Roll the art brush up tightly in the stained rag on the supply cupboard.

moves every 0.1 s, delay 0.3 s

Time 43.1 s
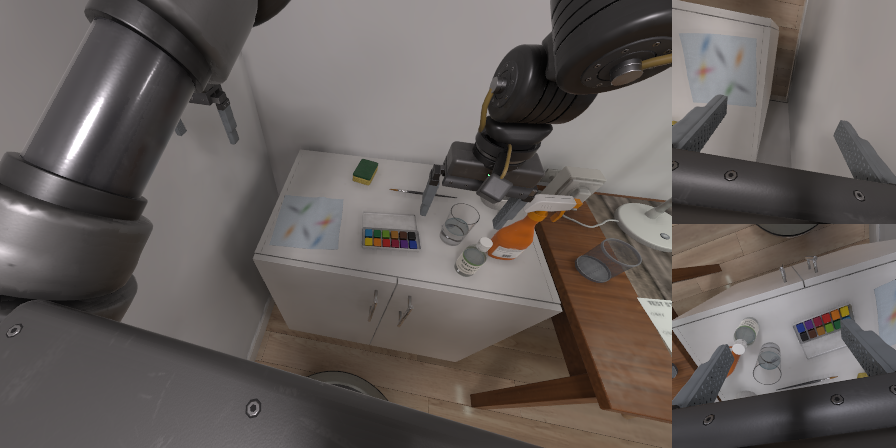C552 R553585321500600500403500524110e601493288 L434576367500600500403500525110e478503326

hold
B500500497
B501500488
B502500475
R502500500 B503500462
L503499500 B503500451
L503499500 B504500443
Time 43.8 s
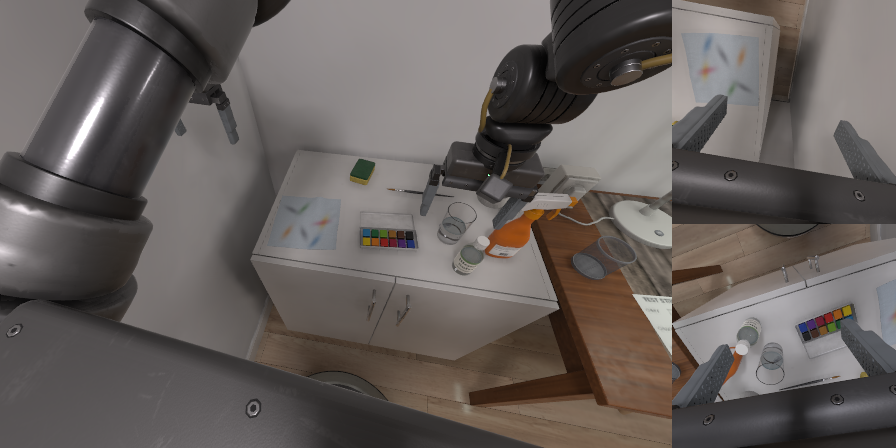C552 R553585321500600500403500524110e601493289 L434576367500600500403500525110e478503326

R501500498 L502499500 B505500436
B505500430
L501500500 B505500425
B506500424
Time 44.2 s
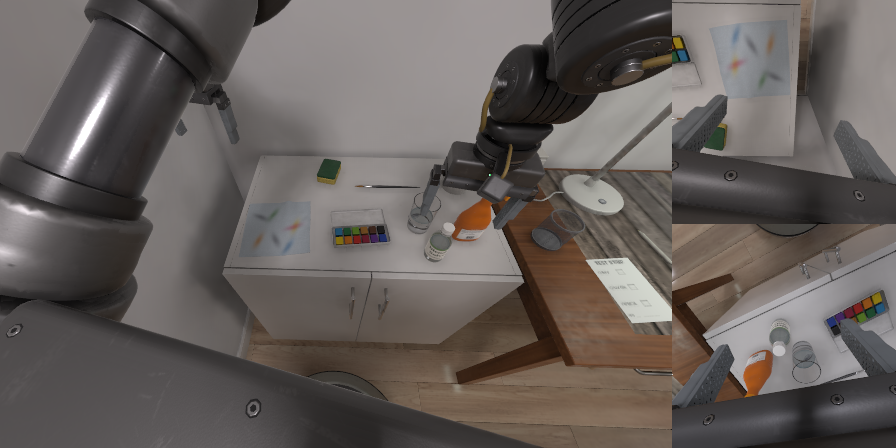C552 R553585321500600500403500524110e599493291 L434576367500600500403500525110e476503325

B506500424
B506500427
B505500430
B505500436
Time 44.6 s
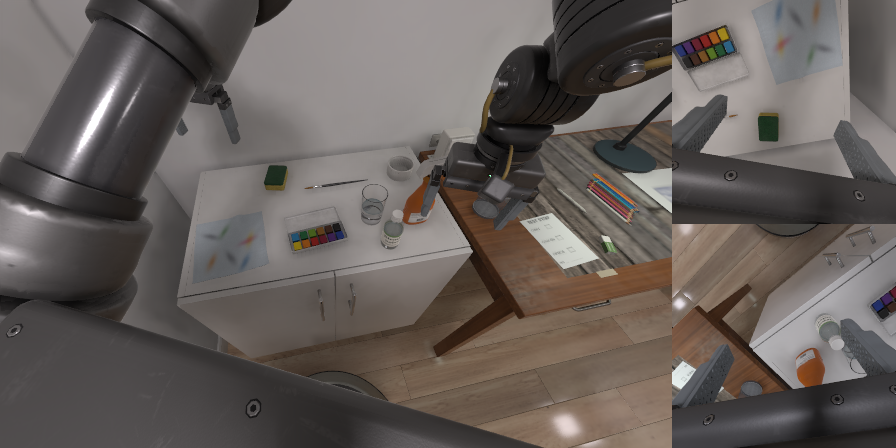C552 R553585321500600500403500524110e599493291 L435576368500600500403500525110e476503325

B504500445
L498500499 B504500454
B503500466
R498499501 B502500478
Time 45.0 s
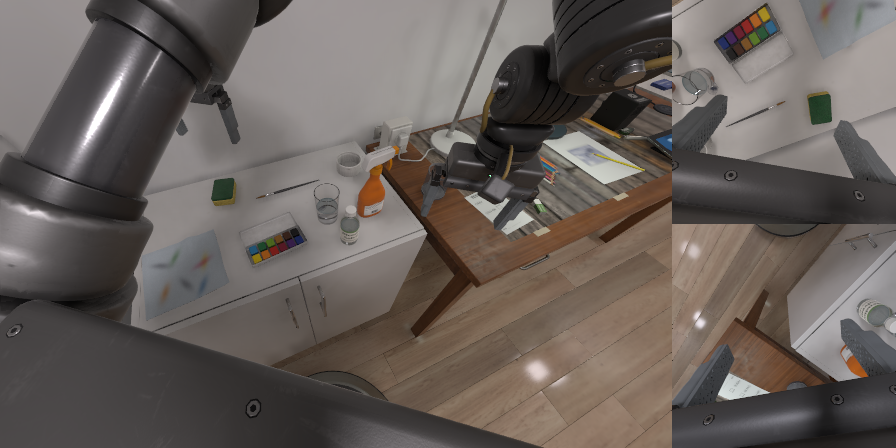C552 R553585321500600500403500524110e600493290 L435576368500600500403500525110e476503325

L498500500 B500500490
L497500499
hold
hold
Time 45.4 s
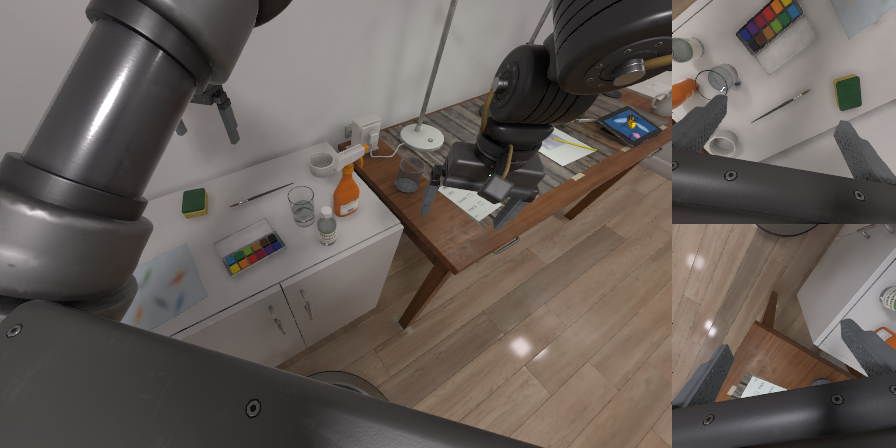C552 R552585321500600500403500524110e601493289 L434576367500600500403500525110e478503326

hold
hold
hold
hold
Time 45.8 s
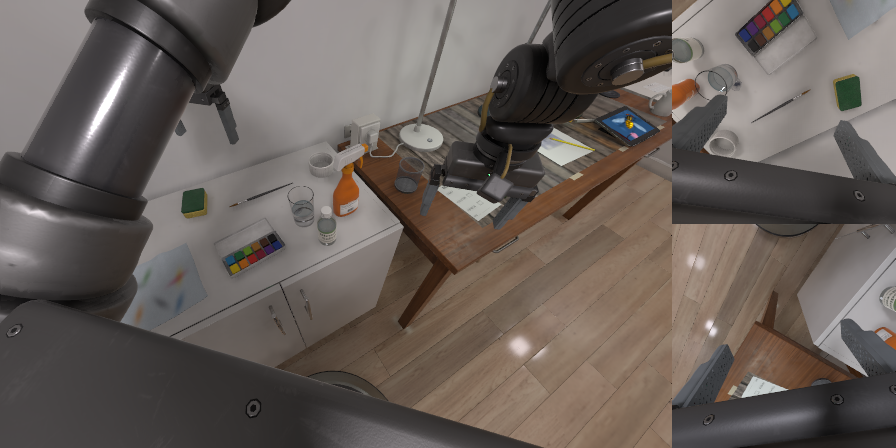C552 R553585321500600500403500524110e601493288 L434576367500600500403500525110e479503326

L500503501500497500460
L500507504500493500460e497498500
L500514507500486500460e493494500
L500521510500479500460e490492500
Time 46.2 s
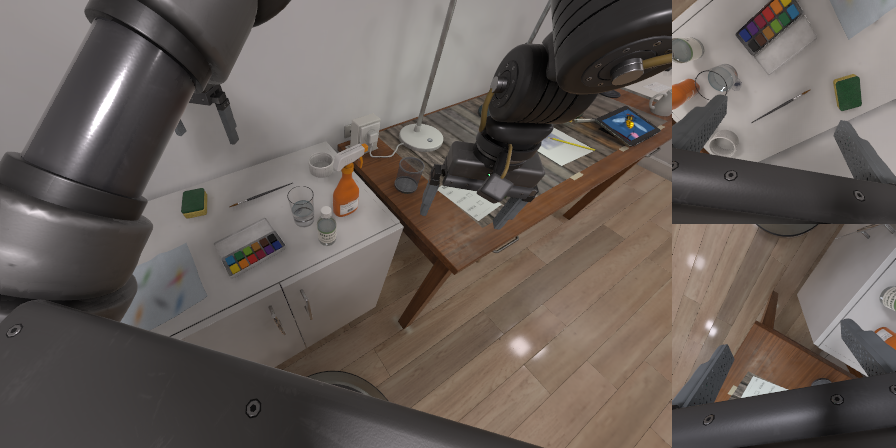C552 R553585321500600500403500524110e601493288 L434576367500600500403500524110e479503326

L500529514500471500460e486495504
L500535518500464500461e486505510
L500540521500459500500e489518517
L500544522500456500500
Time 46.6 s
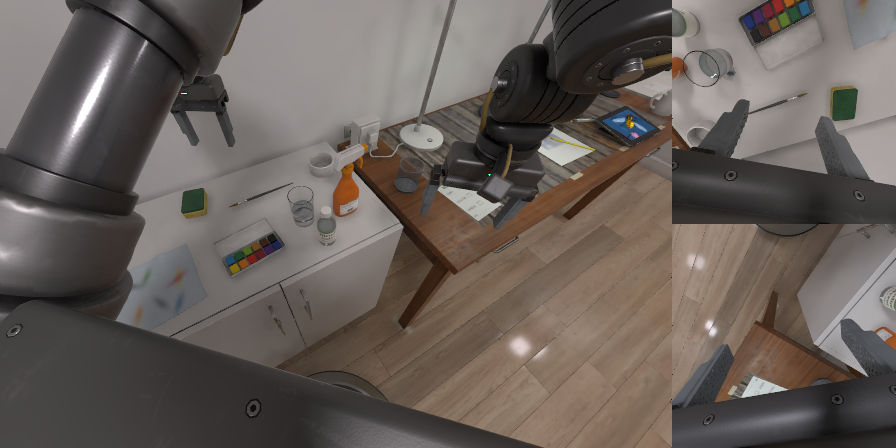C552 R553585321500600500403500524110e601493288 L434584371500600499400500500061e476501326

L500546523501454500500
L500546523501454500500
L500545523501454500500
L500544522501455500500e486533518
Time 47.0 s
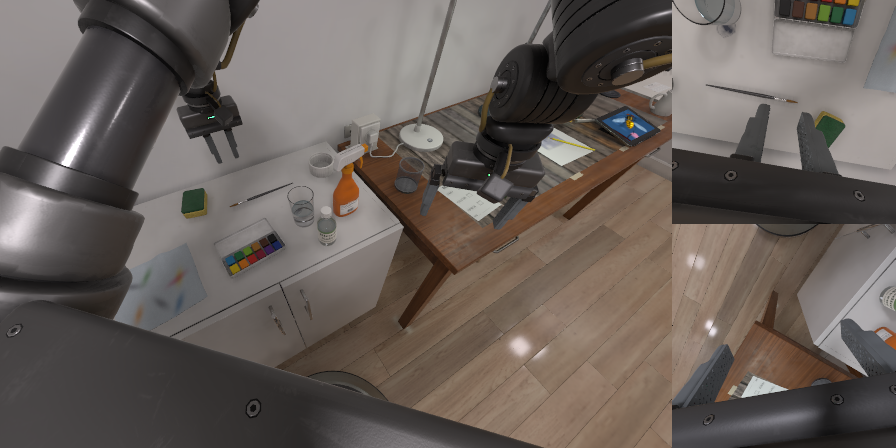C552 R553585321500600500403500524110e601493288 L434601379500600499417500444030e470507332

L501542521501456500500e491538516
L501540519500459500500e494541514
L500533514500465500500e495534510
L500525509501472500500e496526507
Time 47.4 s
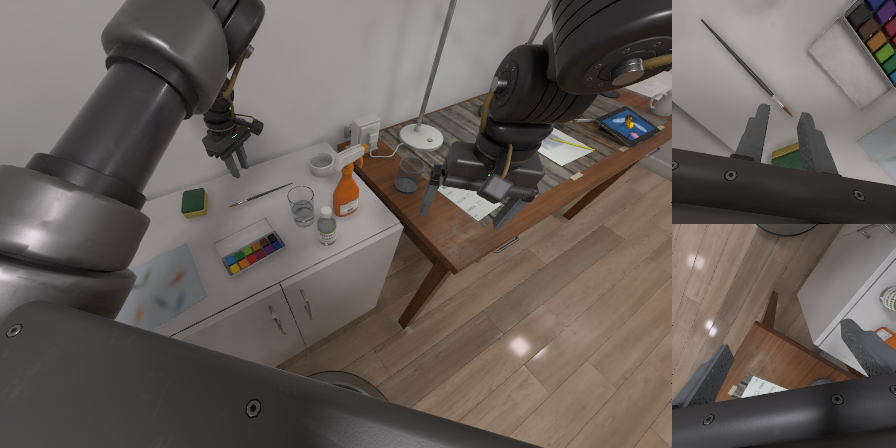C552 R553585321500600500403500524110e601493288 L434619389500600500469500405030e464519340

L500517506501480500500e498518504
L500512504501486500500e497512503
L500515504500488500500e495512503
L500521505500488500500e494519504
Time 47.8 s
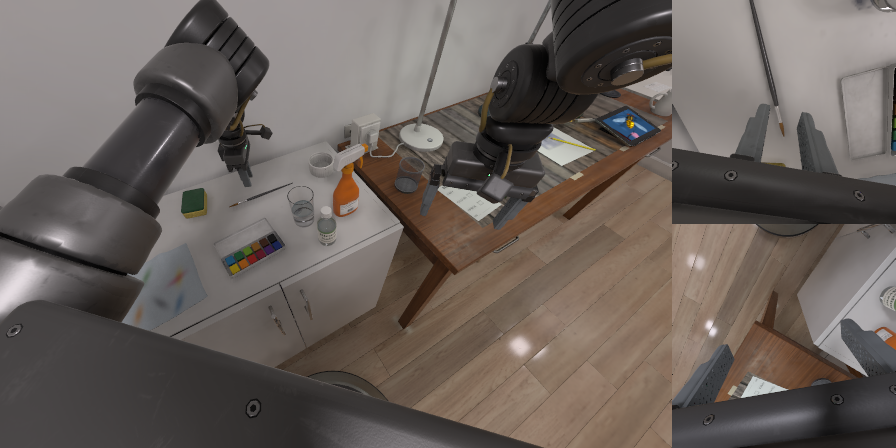C552 R553585321500600500403500524110e601493288 L434632394500600500515500401030e461533345

L500527504500485500500e495523504
L500529503500483500500e495525503
L500523502500486500500e497520503
L500514501501491500500e501515501
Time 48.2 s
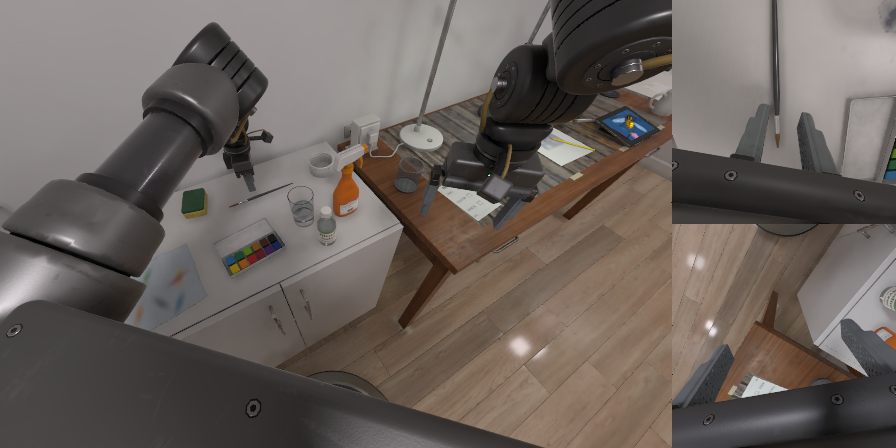C552 R553586321500600500403500524110e601493288 L434640396500600500533500406030e459540347

L500505500501496500500
hold
hold
hold
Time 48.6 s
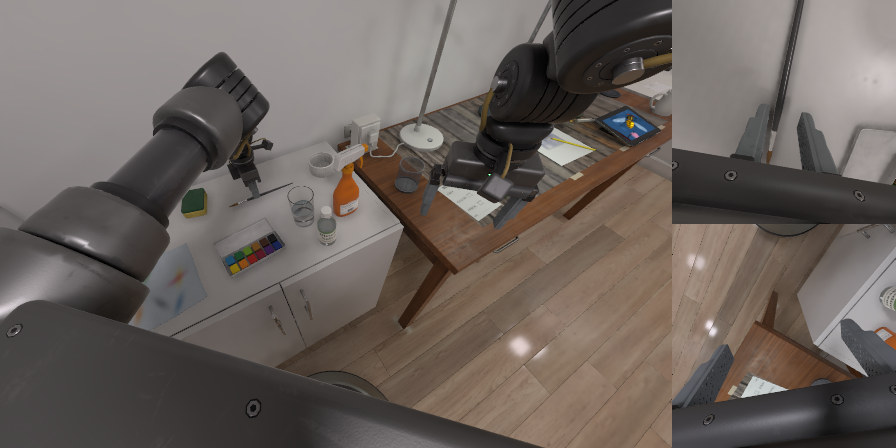C552 R553585321500600500403500524110e601493288 L434648397500600500550500413030e458548347

hold
L499501501
L499503502
L499504502
L499504503
L499504502
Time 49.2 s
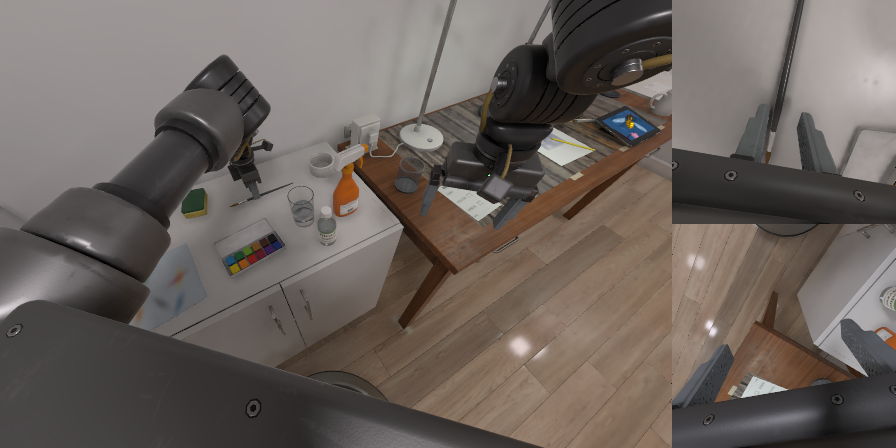C552 R553585321500600500403500524110e601493288 L434648397500600500550500413030e458549347

L500504500
L500504500
L500504500
L500504500
